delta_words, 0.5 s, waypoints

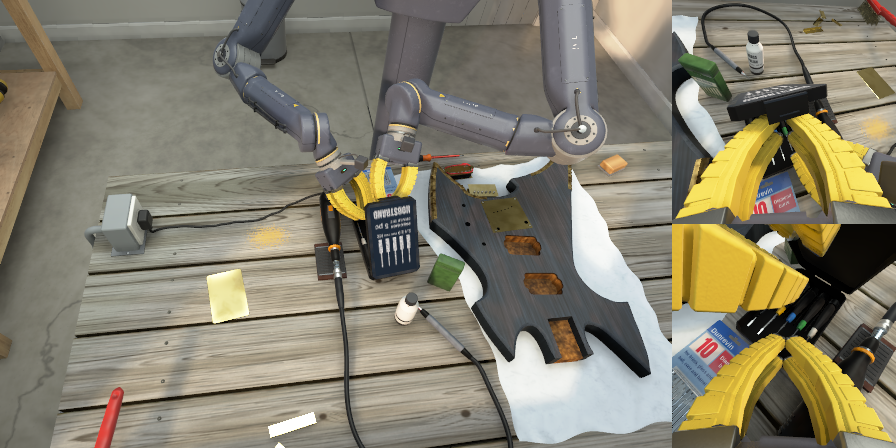R 109 868 613, 55 67 -50, -68 0 -74, 0. L 149 782 580, -17 61 -77, -98 -21 5, 6. Camera 903, 4 83 56, 100 -4 0

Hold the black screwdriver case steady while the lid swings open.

R down 3 tipaway 0 open 1 L right 17 up 39 near 68 tipright 4 open 1
